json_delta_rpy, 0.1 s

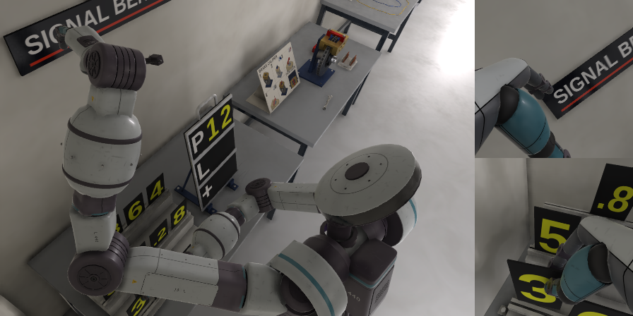R 439 455 183, -9 42 -90, 97 23 1, 0, tips 21 46 153, 30 65 155, 6 67 154. L 717 339 962, 49 0 -87, -87 0 -49, 119, tips 21 14 152, 30 -130 154, 6 -130 154. Camera -5 595 1511, 40 -50 -77, -68 -73 11

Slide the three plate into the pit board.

{"right": {"position": {"x": 10.7, "y": -16.2, "z": 8.1}}}
